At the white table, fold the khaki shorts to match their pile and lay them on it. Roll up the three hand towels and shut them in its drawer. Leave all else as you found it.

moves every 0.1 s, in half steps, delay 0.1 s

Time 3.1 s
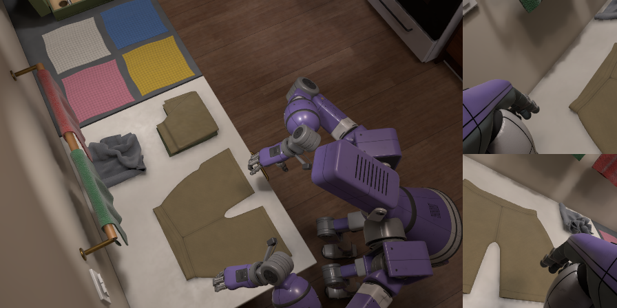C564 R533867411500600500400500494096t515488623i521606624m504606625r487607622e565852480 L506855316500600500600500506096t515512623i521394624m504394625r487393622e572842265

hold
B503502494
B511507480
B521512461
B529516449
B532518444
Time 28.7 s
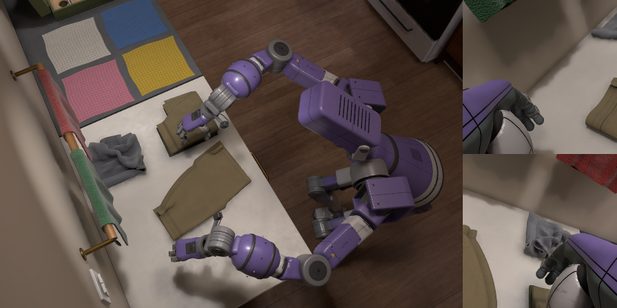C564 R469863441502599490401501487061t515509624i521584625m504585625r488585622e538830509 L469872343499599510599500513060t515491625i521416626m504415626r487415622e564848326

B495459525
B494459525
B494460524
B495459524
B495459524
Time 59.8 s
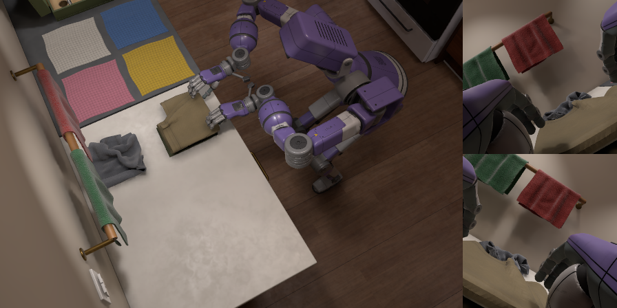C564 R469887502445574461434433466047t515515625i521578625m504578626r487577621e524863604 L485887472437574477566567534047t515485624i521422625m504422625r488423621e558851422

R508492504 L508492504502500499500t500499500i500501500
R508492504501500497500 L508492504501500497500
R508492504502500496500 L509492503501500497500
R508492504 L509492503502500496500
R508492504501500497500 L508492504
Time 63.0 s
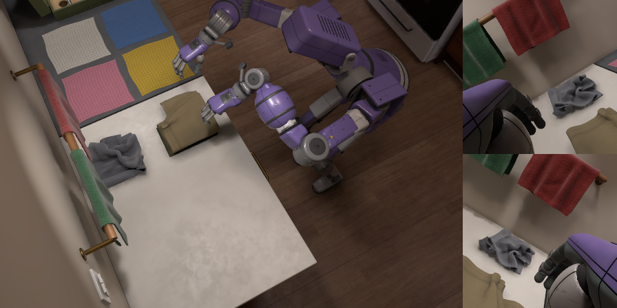C564 R461847502481596480414474455045t515517624i521577626m504577626r487578621e509847584 L485847458473596496586526545045t515483624i521423625m504423625r488423621e565835417

R500450500e499472484 L500452500e494484516
R500458500e501472490 L500458500e497482514
R500462500e502474492 L500462500e497482514
R499460498499500503500e501472490 L500460500e497482514
R499462498e501474490 L499462498e497482514
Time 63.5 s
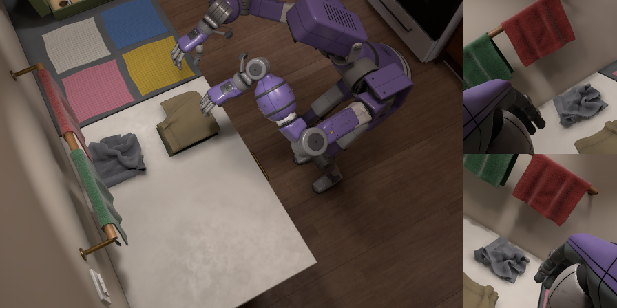C564 R461835502481596480415474455045t515517624i521577626m504577626r487578621e509840580 L485834457473596495586527544045t515483624i521423625m504423625r488423621e564830421

R500462500500500500500e501474490 L498464501e496484515
R500466500e501476487 L498466501e496486515
R498466501e501478487 L500466500e497488517
R499474498e502482489 L500474500e498494518
R499488498502500499500e502492489 L499488498502500499500e496508519
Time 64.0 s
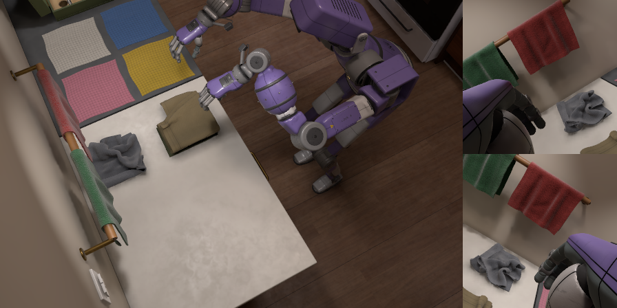C564 R461824502481596480415473455045t515517624i521577626m504577626r487578621e509834577 L485824458473596496586527544045t515483624i521423625m504423625r488423621e563827425

Re502502492 Le496514515
hold
hold
hold
hold
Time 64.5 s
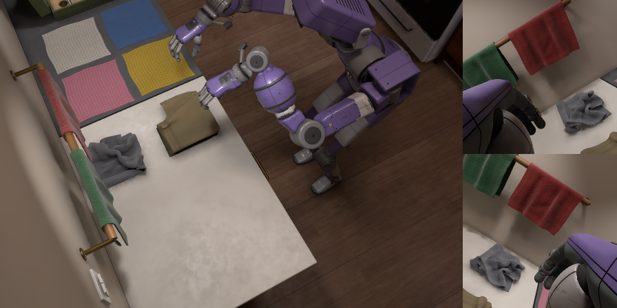C564 R461824502481596480414474455045t515517624i521577626m504577626r487578621e510834576 L485824457473596496586526545045t515483624i521423625m504423625r488423621e562829427

B502501500
B509505500
B520510499
B530516498
B539521498
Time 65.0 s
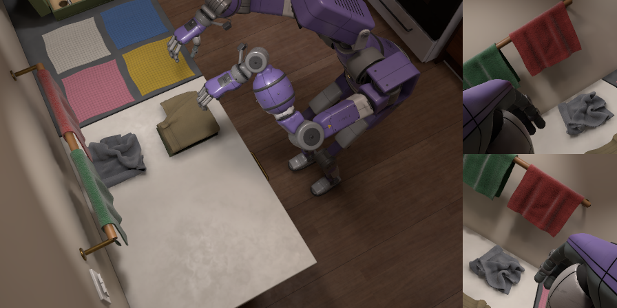C564 R457824496481596480414474456045t515517624i521577626m504577626r487578621e505834569 L480824451473596496586526544045t515483624i521423625m504423625r488423621e557828420

R498502497 B546525498
L499500498 B552528498
B556530497
B559531497
B559531497
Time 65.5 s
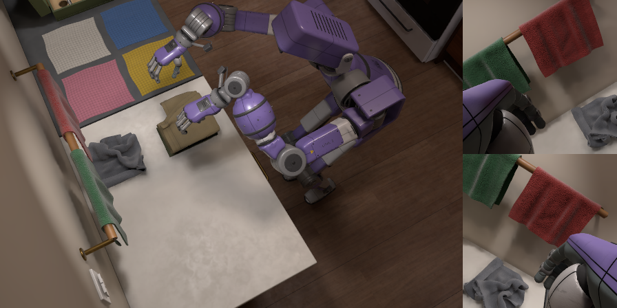C564 R441824473481596480414474456045t515517624i521577626m504577626r487578621e488834544 L464824428473596496586526544045t515483624i521423625m504423625r488423621e539828394

B557530497
B553529497
B547525498
B540522498
B531517498
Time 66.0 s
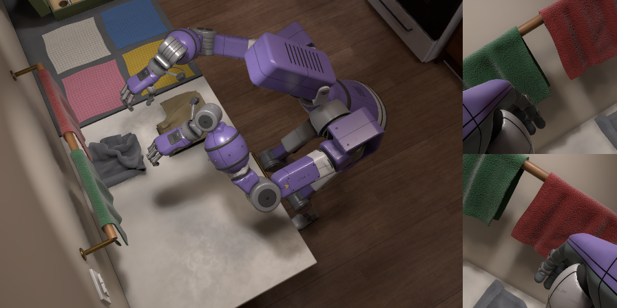C564 R423824447481596481414474457045t515517624i521577626m504577626r487578621e471834519 L445824402473596497587526543045t515483624i521423625m504423625r488423621e521828369

B522512499
B511506500
hold
hold
hold
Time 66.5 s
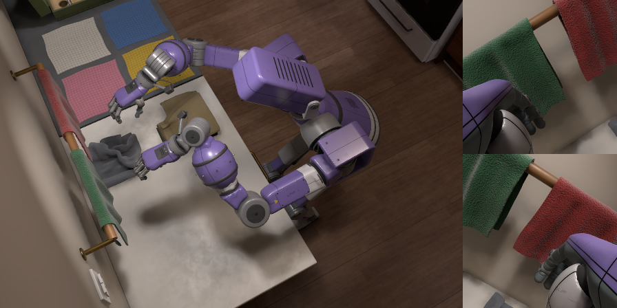C564 R418824440481596481413474457045t515517624i521577626m504577626r487578621e468834513 L440824395473596497587526542045t515483624i521423625m504423625r488423621e517828363

hold
hold
hold
hold
R500500493498500504500t500497500i500502500m500503500r500503500 L501500494498500504500t500503500i500497500m500497500r500497500
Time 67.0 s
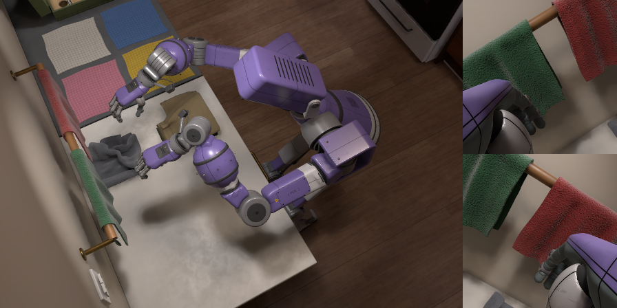C564 R418824441481596481413474457045t515517624i521577626m504577626r487578621e468834514 L440824396473596497587526542045t515483624i521423625m504423625r488423621e517828363

R502502484497500509500t500492500i500508500m500508500r500508500 L499502488494500509500t500509500i500491500m500491500r500491500e511500481
R505502475493500514500t500487500i500513500m500513500r500513500 L499504481492498513500t500514500i500486500m500486500r500486500e517504474
R503502469491502518500t500483500i500517500m500516500r500516500 L502502477491498518500t500517500i500483500m500483500r500484500
R503504464490502521500t500482500i500517500m500518500r500514500 L502502474487498521500t500518500i500483500m500483500r500484500
R503506462491500523500t500484498i500515498m500516499r500516500 L500506471487498521500t500516499i500488500m500485500r500487500
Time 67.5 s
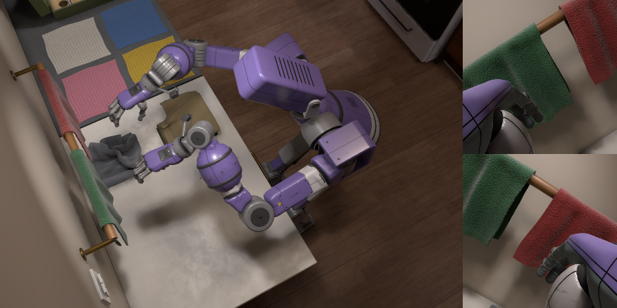C564 R418825434467591475418459460084t515498625i521597626m504596626r487596622e468838513 L440825390460591489582541541085t515503625i521403625m504403625r488404622e521831357

R505504461490500524500t500490498 L499504469488498522500
R505504461490502524500 L499504469487498523500i500496499r500494500
R503504462490502524500m500502500 L499504469486498522500
R502506460490500524500 L499506469487496521500
R502506460490500524500 L502506470487496523500
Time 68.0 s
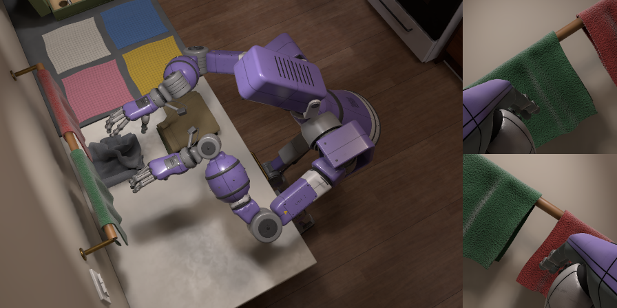C564 R418825424450580468427441465096t515488623i521601626m504606625r487607622e469845509 L439825382445580478572559537096t515512623i521395624m504394625r488393622e528837351

R503506462490502524500 L500506471487498523500e529518476
R503504462490502524500 L499504469487498521500
R504504459490500524500 L499506469486498522500
R503506462490500524500 L500508471486498522500
R502506463490502524500 L499506469488498522500
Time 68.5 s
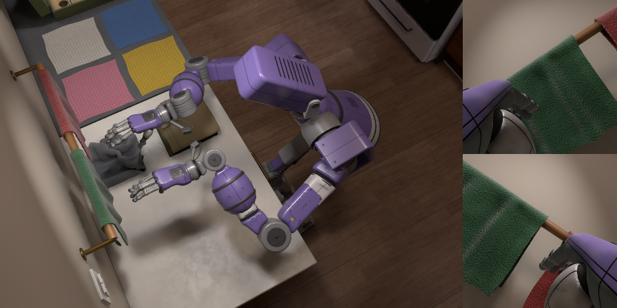C564 R418826412432562461444422473096t515488623i521601626m504607625r487607622e471854502 L438826373429562467555579529096t515512623i521394624m504394625r488393622e535843345

R502506460490502524500e510530472 L499506469488498522500
R502506460490502524500 L499506469486498522500
R502506460490500524500 L499506469486498522500
R502506463490500524500 L499506469488498522500
R502506467490502521500 L497506473489498519500e517514493
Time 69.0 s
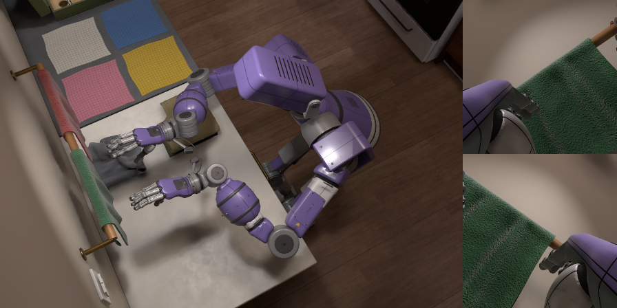C564 R418826402421543457461410481096t515488623i521601626m504607625r487607622e475863494 L437827365420544460539590520096t515512623i521394624m504394625r488393622e542849342

R501504473494502516500 L498504479491498516500e513508494
R501504480496500512500 L499504484493498512500
R501502487497500509500 L499504491496500508500
R500502493 L499502496496500505500
hold
